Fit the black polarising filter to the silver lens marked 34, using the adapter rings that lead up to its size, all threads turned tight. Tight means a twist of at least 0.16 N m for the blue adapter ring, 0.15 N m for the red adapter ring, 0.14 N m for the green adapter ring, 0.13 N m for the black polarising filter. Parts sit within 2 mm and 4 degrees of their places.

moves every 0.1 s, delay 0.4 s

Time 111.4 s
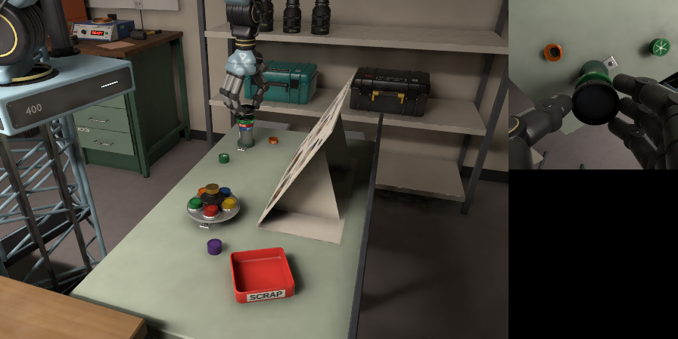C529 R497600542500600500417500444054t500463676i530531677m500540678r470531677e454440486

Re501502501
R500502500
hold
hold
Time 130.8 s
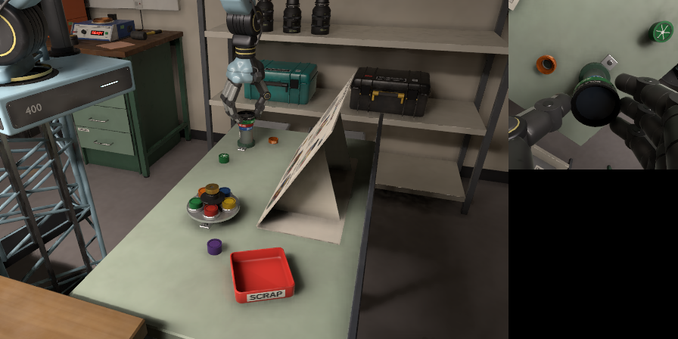C529 R497605541500600500405500468056t500462676i530534678m500541679r470534678e458443485

R498499499499553500500t500520495m500481497r500494499
R498499500499554500500i500494499m500480497
R498499500499554500500e484495527
R498499500500553500500i500496499
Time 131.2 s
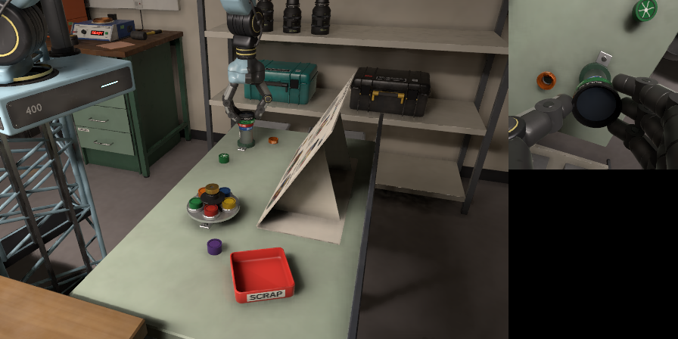C529 R497606541500600500400500506053t500465674i530530676m500541678r470529676e455442490

R498500500500553499500
R498500500499554499500
R499499501499554500500
R499500502499553500500e485500527
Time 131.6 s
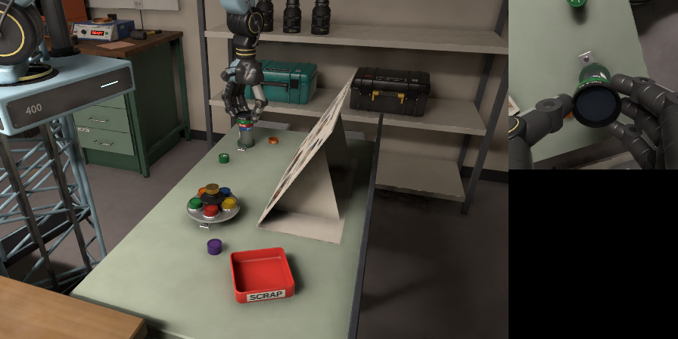C529 R497606541500600500435500576053t500465675i530527676m500540678r470527676e450440500

R499500501499553500500
R499500502499553499500
R500500502499553499500
R500500502500554500500e485504527
